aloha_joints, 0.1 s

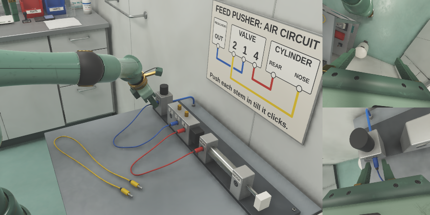R joints 84 16 -109 55 -125 50 57, 678 -139 72, 52 5 -85, -20 -96 -18, 30. L joints 111 75 -79 119 164 -144 104, 351 358 365, 0 0 -100, 0 100 0, 110. Torso joints 397. Base. Camera 62 -979 680, 53 67 -52, 79 -62 0
[1.931, 1.311, -1.381, 2.078, 2.862, -2.506, 1.820, 1.00, 1.467, 0.271, -1.897, 0.961, -2.187, 0.879, 1.000, 0.28, 0.397, 0.000, 0.000, 0.000]

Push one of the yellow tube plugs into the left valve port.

[1.928, 1.311, -1.381, 2.080, 2.859, -2.503, 1.818, 1.00, 1.494, 0.294, -1.917, 1.023, -2.200, 0.893, 1.038, 0.28, 0.398, 0.000, 0.000, 0.000]
